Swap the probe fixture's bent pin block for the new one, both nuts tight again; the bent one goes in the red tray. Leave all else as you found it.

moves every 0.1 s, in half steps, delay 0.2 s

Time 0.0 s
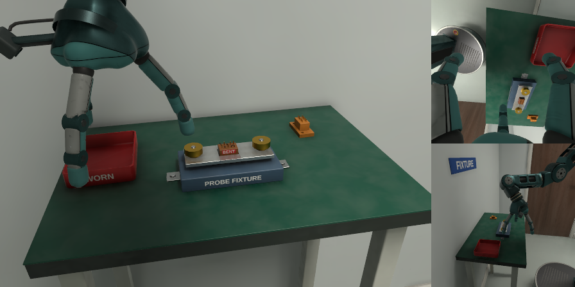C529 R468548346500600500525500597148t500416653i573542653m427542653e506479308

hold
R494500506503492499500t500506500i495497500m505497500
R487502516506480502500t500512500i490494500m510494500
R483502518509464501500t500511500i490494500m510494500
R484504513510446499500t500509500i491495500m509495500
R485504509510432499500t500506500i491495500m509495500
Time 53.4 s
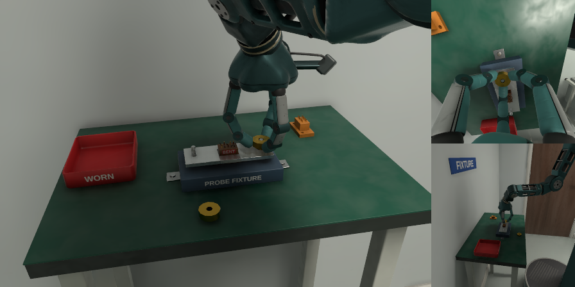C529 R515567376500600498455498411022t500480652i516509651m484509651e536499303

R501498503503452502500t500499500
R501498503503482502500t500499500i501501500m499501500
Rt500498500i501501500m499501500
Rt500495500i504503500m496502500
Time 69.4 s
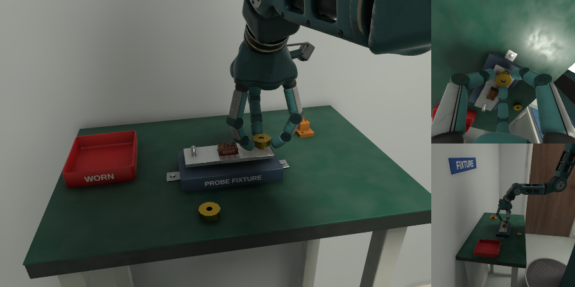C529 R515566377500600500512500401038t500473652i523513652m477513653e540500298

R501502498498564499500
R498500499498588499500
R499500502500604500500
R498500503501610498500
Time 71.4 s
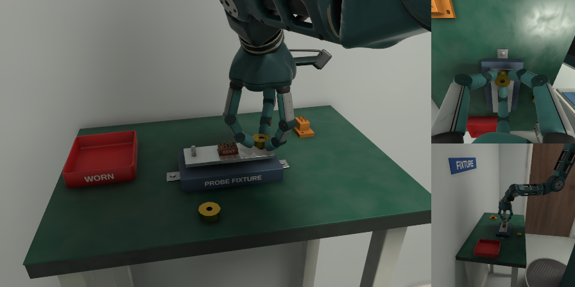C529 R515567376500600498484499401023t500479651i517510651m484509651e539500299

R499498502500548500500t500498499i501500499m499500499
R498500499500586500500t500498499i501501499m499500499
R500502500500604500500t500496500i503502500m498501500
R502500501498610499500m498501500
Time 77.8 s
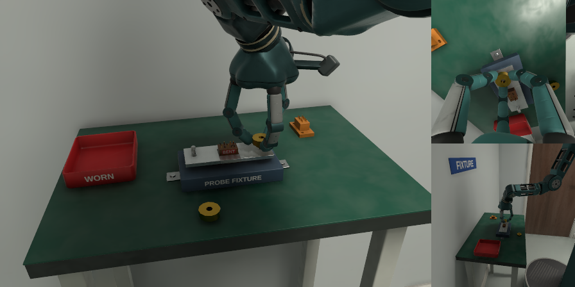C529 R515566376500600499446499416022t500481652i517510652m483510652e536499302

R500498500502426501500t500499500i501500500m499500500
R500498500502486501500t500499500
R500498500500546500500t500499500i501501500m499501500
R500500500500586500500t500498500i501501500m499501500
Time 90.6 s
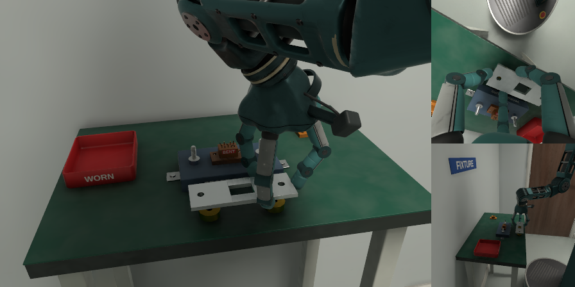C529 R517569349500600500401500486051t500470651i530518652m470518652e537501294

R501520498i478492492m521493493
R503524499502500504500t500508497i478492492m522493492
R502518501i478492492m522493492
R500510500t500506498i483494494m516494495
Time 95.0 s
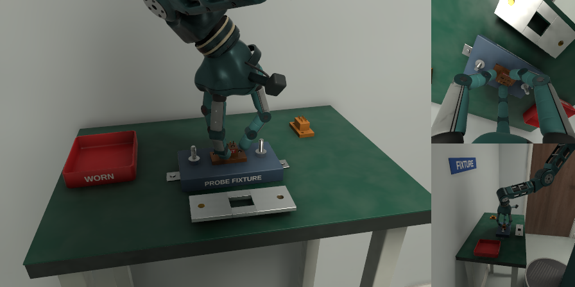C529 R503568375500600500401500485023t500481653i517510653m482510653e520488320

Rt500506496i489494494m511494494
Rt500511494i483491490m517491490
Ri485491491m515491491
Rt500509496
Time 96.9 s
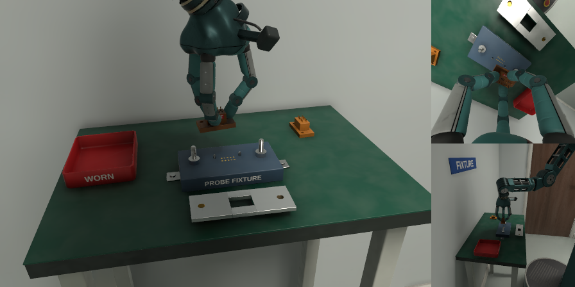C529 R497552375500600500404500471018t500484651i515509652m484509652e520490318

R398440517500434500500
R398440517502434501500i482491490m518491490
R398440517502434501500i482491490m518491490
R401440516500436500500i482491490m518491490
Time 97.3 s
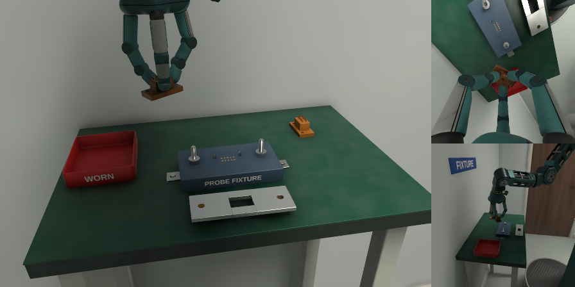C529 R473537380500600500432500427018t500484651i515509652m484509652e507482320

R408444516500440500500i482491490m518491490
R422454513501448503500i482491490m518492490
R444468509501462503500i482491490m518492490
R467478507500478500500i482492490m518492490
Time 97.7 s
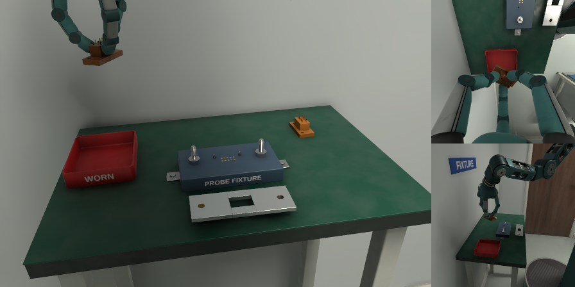C529 R453526383501600500471500404018t500484651i515509652m484509652e497473323

R484490502500490500500i482492490m518492490
R494496501i482492490m518492490
Ri482492490m518492490
Ri482492490m518492490
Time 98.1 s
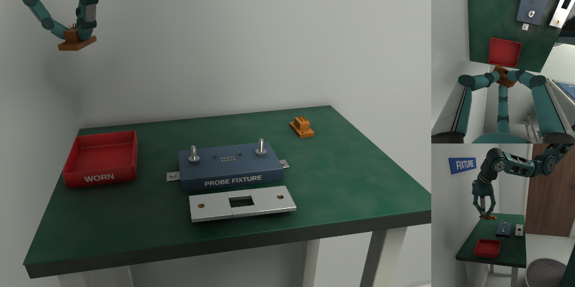C529 R448523384501600500481500402018t500484651i515509652m484509652e495470324

Ri482492490m518492490
R503506499i482492490m518492490e503510499
R501518498i482492490m518492490e503522499
R501530498i482492490m518492490e501532498
R500540500t500510496i482492490m518492490e500538500
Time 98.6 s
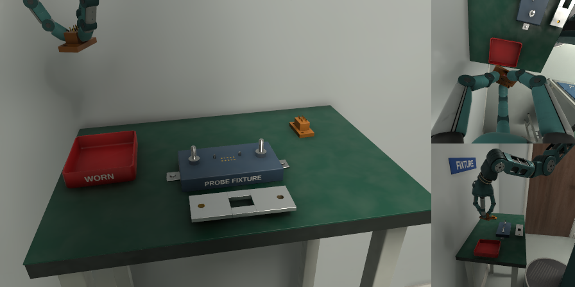C529 R448525384500600500481500402018t500484651i515509652m484509652e495472324

R500550500i482492490m518492490e502544501
R500552500i482492490m518492490e503546499
R500550500i482492490m518492490e501544498
R500544500t500510495i481492490m518492490e500542500
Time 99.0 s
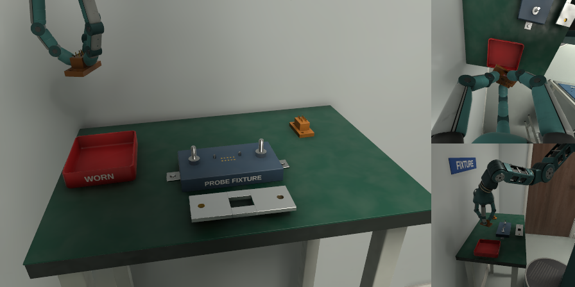C529 R448534384500600500481500402018t500484652i515509652m484509652e495479324

R500540500i481492490m518492490e500542500
R500538500i481492490m518492490e500542500
R500540500i481492490m519492490e502544501
R500542500i481492490m519493490e502544501
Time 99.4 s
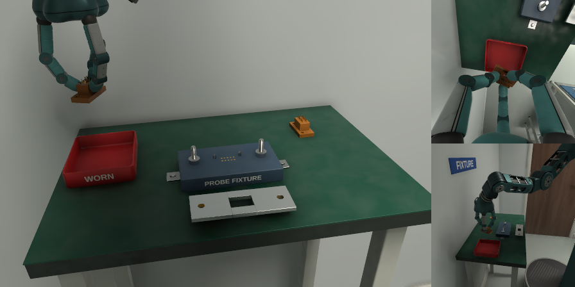C529 R448545384500600500481500402018t500484652i515509652m484509652e495491324

R500544500i481492490m519493490e502544501
R500542500i481492490m519493490e500544500
R500542500i481492490m519493490e500544500
R500542500i481493490m519493490e502544501
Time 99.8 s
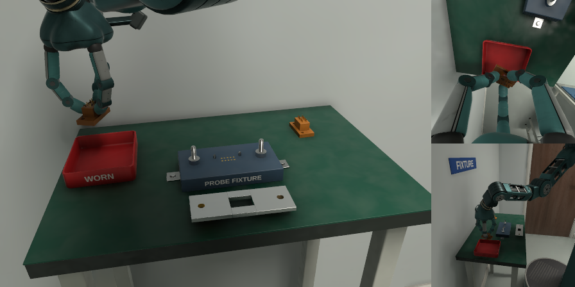C529 R448554384500600500481500402018t500484652i515509652m484509652e495501324

R500538500i481493490m519493490e502544501
R500526500i481493490m519493490e500540500
R500512500i481493490m519493490
Ri481493490m519493490
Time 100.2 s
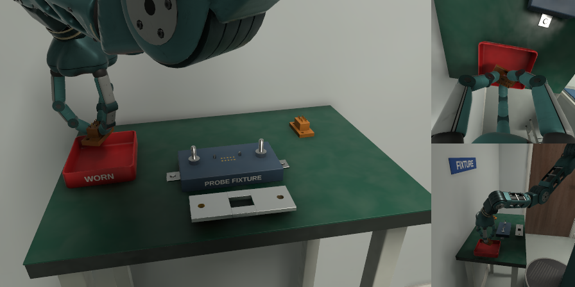C529 R448562384500600500481500402018t500484652i515509652m484509652e495510324

Ri481493490m519493490
Ri481493490m519493490
Ri481493490m519493490
Ri481493490m519493490
Ri481493490m519493490
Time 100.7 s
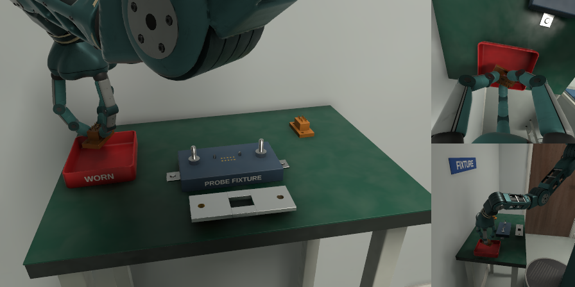C529 R448562384500600500481500402018t500484652i515509652m484509652e495510324

Ri481493490m519493490
Ri481493490m519493490
Ri481493490m519493490
Rt500509496i481493490m519493490
Ri481493490m519493490
Ri480493490m519493490
R502506501i481493490m519493490
R503512499i481493490m519493490
R503522499i481493490m519493490
R501532498i480493490m519493490
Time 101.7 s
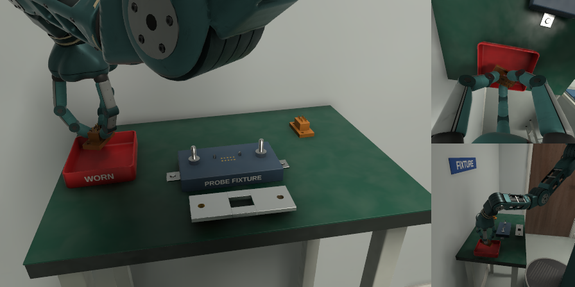C529 R448564384500600500481500402018t500484652i515509652m484509652e495511324

R501538498i480493490m519493490
R501536498i481493490m519493490
R500526500501498503500i480493490m520493490
R500514500i482493490m518493490
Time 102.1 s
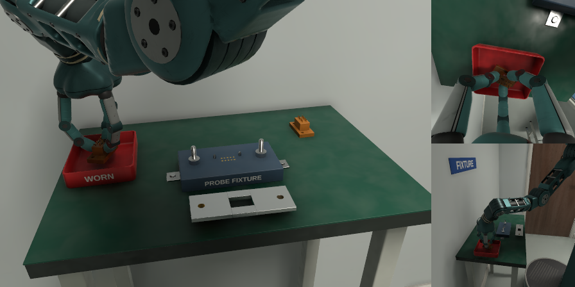C529 R449571384501600500481500402018t500484652i515509652m484509652e496511324

R500506500500500500500t500504498i491497496m509497496
Rt500499500i500500501m500500501
Ri501500500m499500500
Rt500499500i501501500m499501500
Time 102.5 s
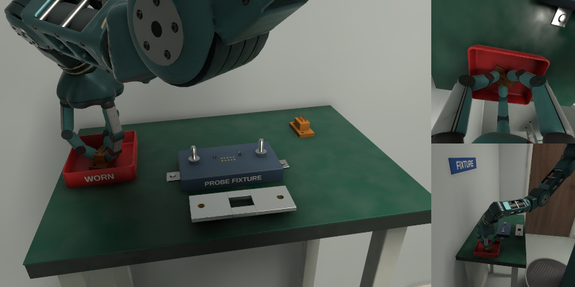C529 R449573384500600500482500402020t500483652i516509653m483510653e496511324

Rt500498500i501501499m499501499
Rt500497500i502501499m498501499
Rt500495500i505503499m496503499
Rt500495500i504502500m496502500
Rm498501500
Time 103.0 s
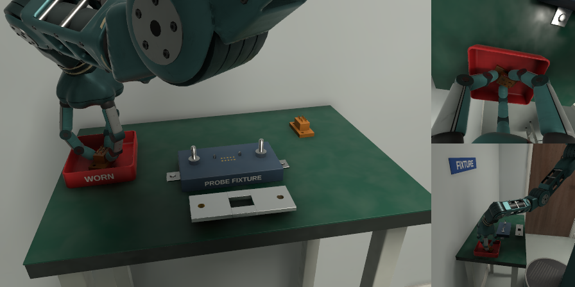C529 R449573384500600500482500402027t500479652i519511652m481511652e496511324

hold
hold
R500490500
R502478501t500503499i495497498m504498498
R504462501500502500500t500501500i499500500m501500500
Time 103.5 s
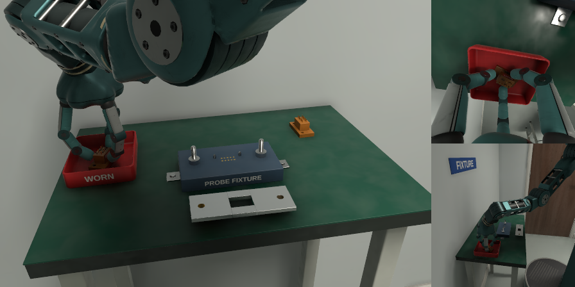C529 R449573384500600500482500402033t500476652i521512652m479512652e496511324

R512452503500506500500t500503499i495497498m504498499
R534452510500518500500t500507497i491495496m509495496
R558460517500532500500t500499501i502501501m499501501
R586476526500548500500
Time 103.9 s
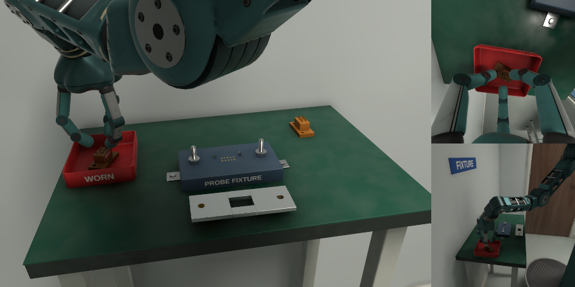C529 R451565384500600500478500402026t500478651i518510651m481511651e497512324

R607492530498558499500
R618498535498564499500
R622500537497568498500
R622500537497568498500
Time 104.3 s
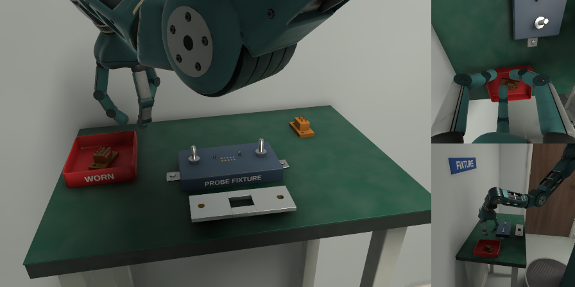C529 R470560390499600500443500418030t500477652i520512652m480512652e506516328

R620500536495566497500
R622500537496566495500
R621498539498566496500
R621500539501562496500
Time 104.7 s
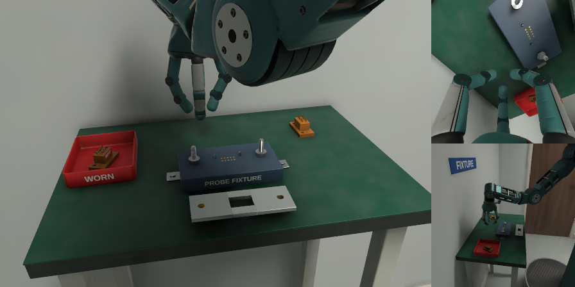C529 R494560397500600498413499450031t500477653i521512652m480512652e513515334

R619500538502558497500
R612506533502552497500
R601510528504546498500
R578516520504540498500
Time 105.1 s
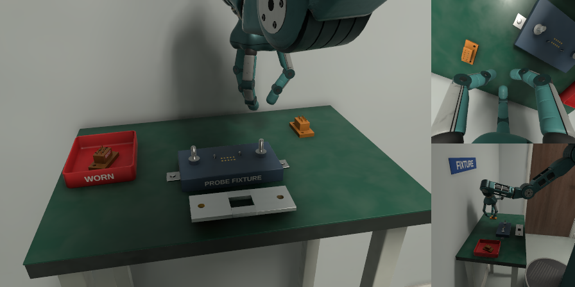C529 R523560406501600498400501501031t500477653i521512652m480512652e527509346

R556522510503532499500
R528522504503524502500
R509520501502516501500
R500512500500508500500
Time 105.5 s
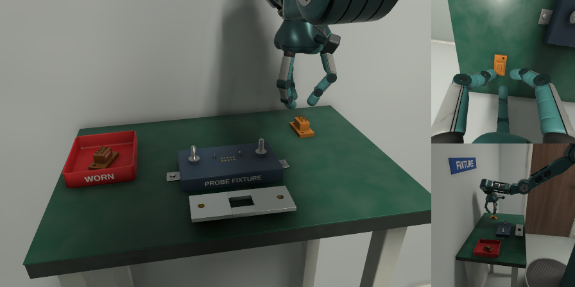C529 R539564410501600499404501529031t500477653i521512652m480512652e534506350

R500504500
hold
hold
hold
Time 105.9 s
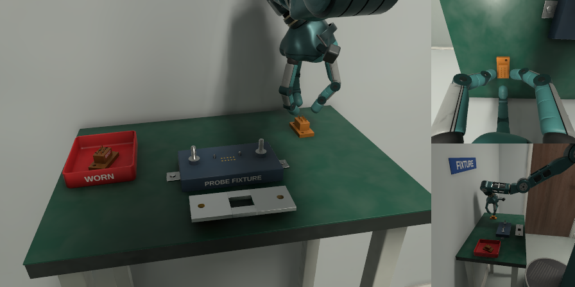C529 R539567410500600500406500534031t500477653i521512652m480512652e534505351

R500502500
R499506502
R499516502502500501500
R500524500
R501528498
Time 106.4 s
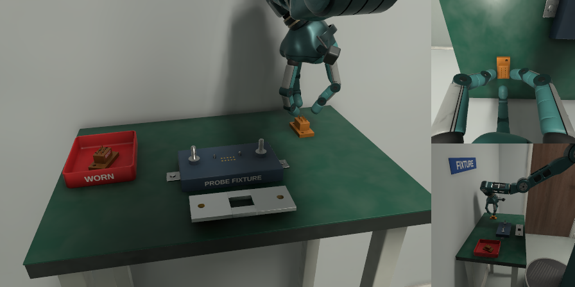C529 R539568410500600500406500534031t500477653i521512652m480512652e534505351

R501526503t500503500i498499500m502499500
R501520503t500505500i493496500m507496500
R500512500t500505500i491495500m509495500
Rt500505500i495497500m504497500
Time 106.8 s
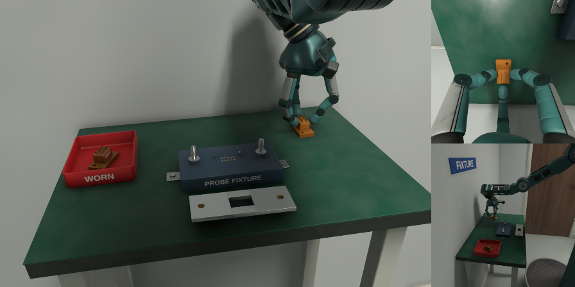C529 R539574410500600500406500534026t500479653i519511653m482511652e534503352

Rt500501500i498499499
Rt500506497i492495495m506496496
Rt500511494i486492491m513493492
R500502500t500514493i482489489m516491490
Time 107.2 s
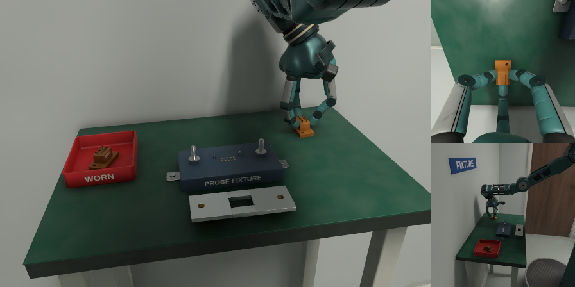C529 R539574410500600501406500534020t500481653i516509653m485508653e534503352

Rt500511495i485491492m512493493
Rt500509496i488493494m509495495
hold
hold
R500496500
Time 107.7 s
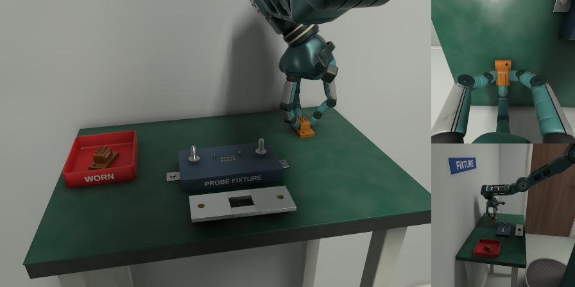C529 R539575410500600500406500534018t500482652i516509652m486508651e534503352

R500488500e500488500
R500474500e500470500
R500460500e500460500
R501450498e501462498
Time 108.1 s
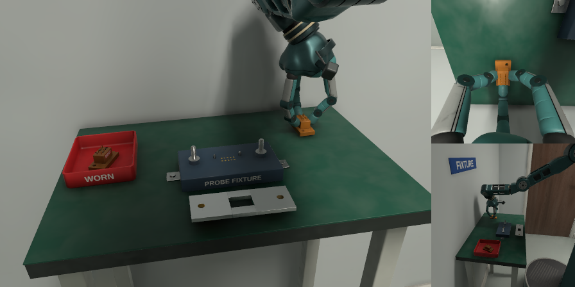C529 R539572410500600500406500534018t500482652i516509652m486508651e534501352

R501446498e501462496
R500452500e500458500
R500460500e500458500
R500460500e500460500
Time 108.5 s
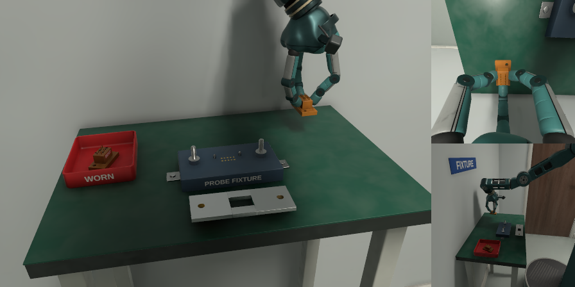C529 R539561410500600501406500534018t500482652i516509652m486508651e534492352

R500460500e500460500
R500462500i488492494m509495496e500460500
R500462500i488492494e500460500
R500460500i488492494e500460500
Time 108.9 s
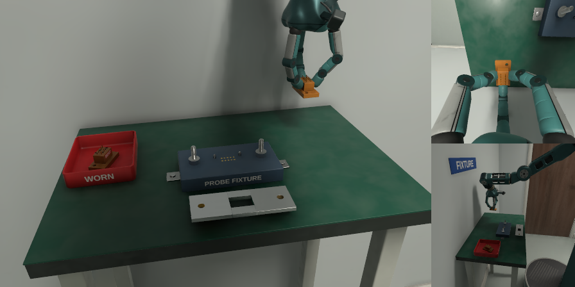C529 R539552410500600501406500534018t500482652i516509652m486508651e534483352

R500458500i488491494e500460500
R500460500i488491494e500460500
R501464498i488491493e500460500
R501472498i488491493e501454503
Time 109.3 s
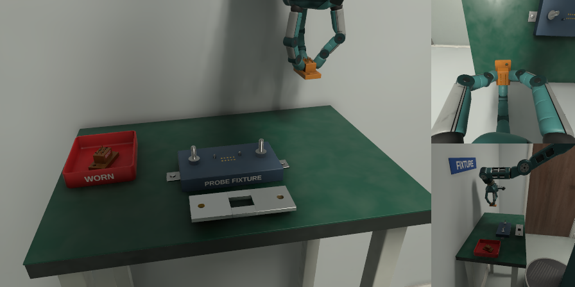C529 R539543410500600501406500534019t500482652i516509653m486508652e534474352

Ri488491493
R500496500i488491494
Ri489491494
Ri489491494
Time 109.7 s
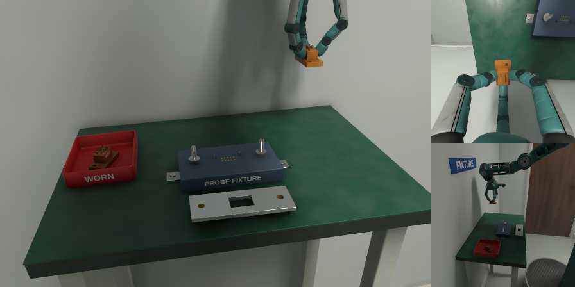C529 R539540410500600500406500534019t500482652i516509653m486508652e534468352

Ri488491493
Ri488491493
R494502494500510500500i488491493
R484506487501526503500i489491494
R470512480499540504500i489491494
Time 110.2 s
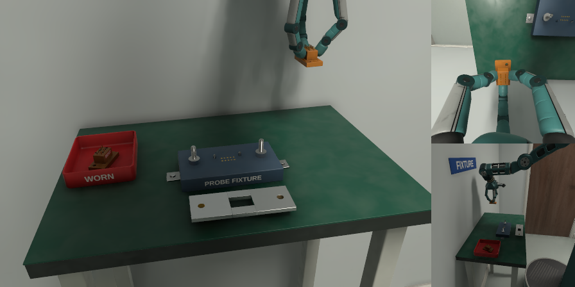C529 R539540410500600501406500535019t500482652i516509653m486508652e534468352

R460518474499550504500i489491494
R449522469502560504500i488490493
R441526466502566504500i488490493
R435528467503570502500t500511495i487489492m511494494
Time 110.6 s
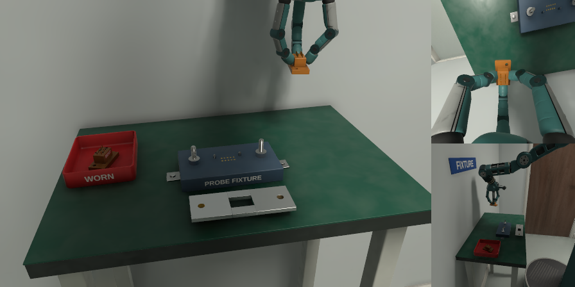C529 R532543405498600501422497563019t500482652i516509653m486508652e532466353

R432528472506572502500t500512494i485488491m512493493
R431528467504574501500t500513494i484488490m513492493
R431528459500574500500i484487490
R437528454497570501500i484487490
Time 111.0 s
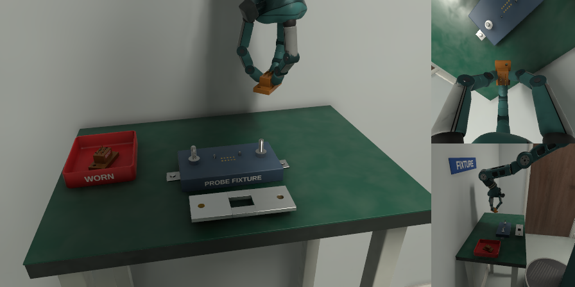C529 R518549398498600507465493593018t500482652i516509652m487508651e527469350

R443530448496564502500i484487490
R457534441493554503500i484487490
R474538435492544504500i484487490
R493536438493532503500i484487490
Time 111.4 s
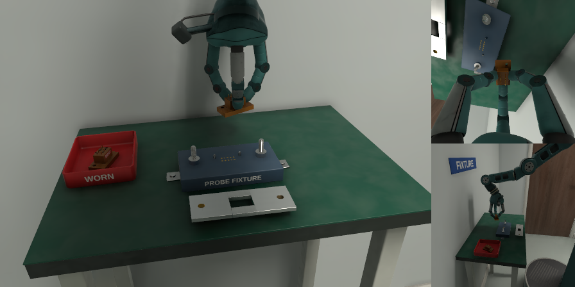C529 R504556388501600504515496599018t500482652i515509652m487508652e526479341

R505534448496522502500i485488490m512493493
R508526469499512502500t501509496i489490493m507496496
R506520487i489490493
R501510498i489490493
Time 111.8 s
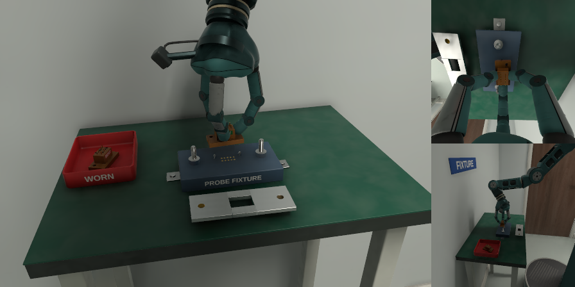C529 R503564375500600500536500593018t500482652i515509652m487508652e529489331

Ri489490493
R501500503500500500500i489490493
Ri489490493
Ri489490493
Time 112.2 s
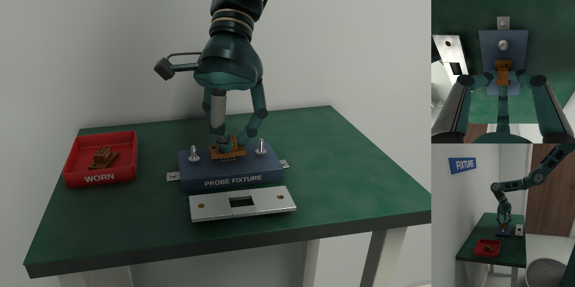C529 R503565375500600500536500593018t500482652i516509652m486508652e530489331

Ri489490493
Rt501510496i489490493m507495497
Ri489489493
Ri489489493
